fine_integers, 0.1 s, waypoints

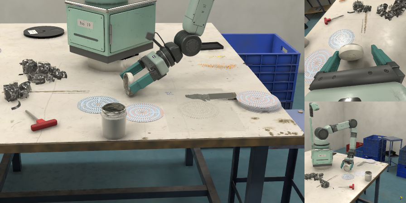R 232 -170 37, -45 -74 -50, -85 52 0, 94. Camera 1159 -1198 578, -58 71 -40, 77 64 2
23232,-16956,3742,10550,-18793,6061,9389

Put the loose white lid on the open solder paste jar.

23197,-17064,3762,10623,-18953,6060,5989
